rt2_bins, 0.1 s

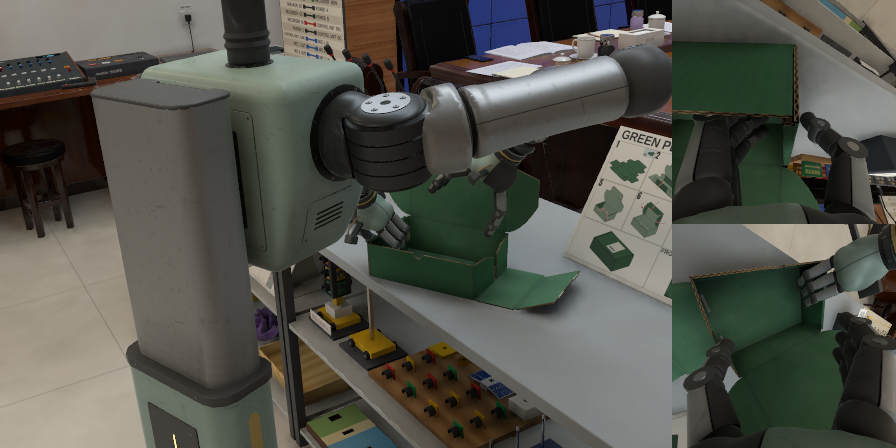R 535 -55 166, -4 59 -81, -6 80 59, 120, tips 0 -70 145, 23 67 147, 0 68 147, -23 68 147. L 504 124 48, 46 0 -89, -4 100 -2, 36, tips 0 29 145, 23 -28 147, 0 -26 146, -23 -25 146. Base. Camera -689 -826 738, 68 62 -38, 65 -75 -7

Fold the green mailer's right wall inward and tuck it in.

0 130 113 127 128 128 129 9 128 128 128 128 128 128 128 128 128 128 128 128 127 128 135 128 128 128 182 128 128 128 128 129 128 128 128 128 128 128 128 128 128 128
